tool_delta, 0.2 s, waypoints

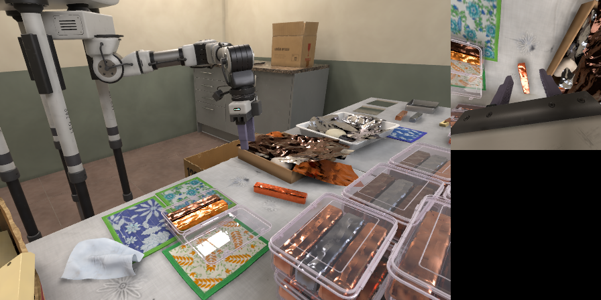R 60 269 676, 12 99 -5, 37 0 93, 55. Camera 1155, -1 40 92, 100 2 0

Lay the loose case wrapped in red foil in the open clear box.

R475487549502497507500
